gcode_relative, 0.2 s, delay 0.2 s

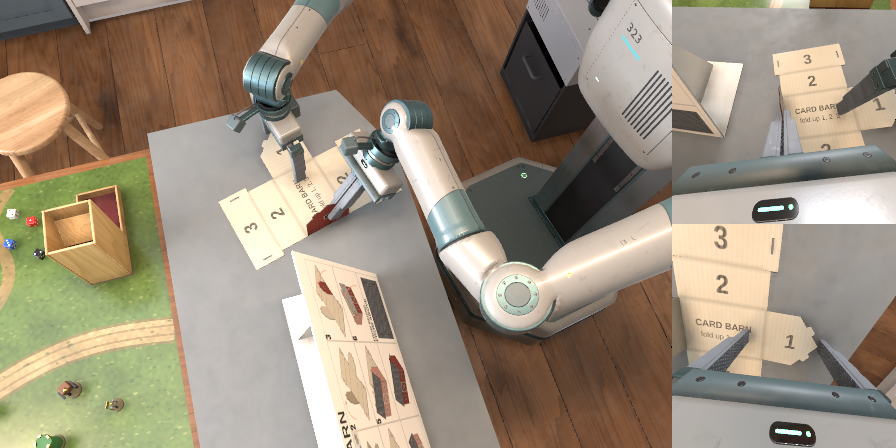R 671 -297 857, -1 2 -100, 9 -100 -2, 128. L 640 -111 895, 56 5 -83, 9 -100 0, 2. Base. Camera 819 293 1937, -15 -34 -93, -90 43 -1

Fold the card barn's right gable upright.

T1 G91 G1 X-0.1 Y2.5 Z12.9 A0.5 B-0.1 C0.0 S128.0
T2 G91 G1 X0.0 Y0.0 Z0.0 A0.0 B0.0 C0.0 S0.0
